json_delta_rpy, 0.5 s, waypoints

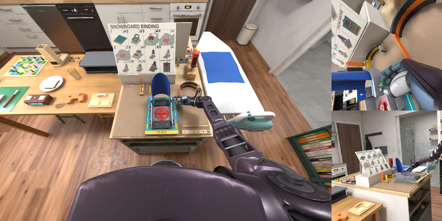R 557 -45 92, -7 100 0, 71 5 -70, 8, tips 12 30 104, 20 50 105, 5 51 105, -9 36 47, -18 36 43. Base. Head 2 60. Camera 118 0 695, 50 2 -87, 3 -100 0

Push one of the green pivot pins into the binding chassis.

{"arm": {"position": {"x": -0.5, "y": 5.9, "z": -0.5}, "grip": 0.16, "thumb": {"thumb_x": 0.1, "thumb_y": -3.6, "thumb_z": 0.1}, "index": {"index_x": 0.2, "index_y": 4.0, "index_z": -0.2}, "middle": {"middle_x": 0.0, "middle_y": 3.9, "middle_z": -0.2}, "ring": {"ring_x": -0.3, "ring_y": -0.5, "ring_z": -0.2}, "little": {"little_x": 0.5, "little_y": -0.5, "little_z": 0.4}}, "base": {"forward": 0.0, "left": 0.2, "turn_left": 0.0}, "head": {"pan": -0.1, "tilt": 0.0}}
